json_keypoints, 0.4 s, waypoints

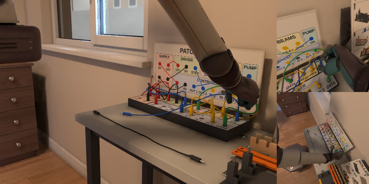R 648 -315 108, 46 51 -73, 73 -68 -1, 8, tips 15 30 124, 15 64 126, 6 43 74, -10 40 66, -21 39 59. Base. Camera -98 -701 332, 64 73 -25, 75 -66 1
{"arm": {"points": [592.7, -375.5, 195.8, 637.4, -305.2, 108.2, 658.2, -324.5, 108.0], "thumb": [14.8, 30.0, 124.5], "index": [15.0, 63.7, 125.6], "middle": [6.3, 43.2, 73.7], "ring": [-10.0, 40.1, 65.5], "little": [-21.3, 39.2, 59.2]}, "base": [0.0, 0.0, 0.000]}

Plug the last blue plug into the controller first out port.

{"arm": {"points": [540.6, -233.9, 257.5, 565.0, -171.6, 157.0, 590.1, -181.6, 160.6], "thumb": [14.8, 30.6, 124.4], "index": [14.8, 62.8, 125.5], "middle": [5.8, 43.2, 73.7], "ring": [-10.0, 40.1, 65.7], "little": [-21.2, 39.6, 59.2]}}
